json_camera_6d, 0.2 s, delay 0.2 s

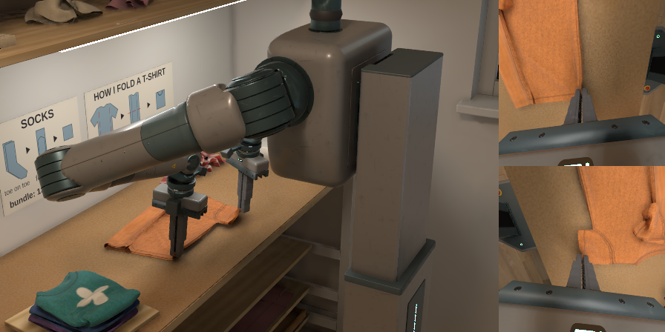R -15 113 1990, -7 89 45, -62 -39 68, 4. L -183 213 1800, -9 91 41, 92 24 -31, 4. Base. Camera 892, -1 -93 -37
{"right": {"position": [-0.015, 0.113, 1.990], "rotation": [-0.778, 0.234, -0.583, -0.624, -0.390, 0.677], "gripper": 0.004}, "left": {"position": [-0.183, 0.213, 1.800], "rotation": [0.376, -0.351, 0.858, 0.922, 0.236, -0.307], "gripper": 0.004}, "base": [0.000, 0.000, 0.000]}

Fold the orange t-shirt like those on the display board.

{"right": {"position": [-0.036, 0.077, 1.987], "rotation": [-0.681, 0.271, -0.681, -0.732, -0.303, 0.611], "gripper": 0.006}, "left": {"position": [-0.190, 0.200, 1.798], "rotation": [0.375, -0.350, 0.859, 0.926, 0.188, -0.328], "gripper": 0.006}, "base": [0.000, 0.000, 0.000]}
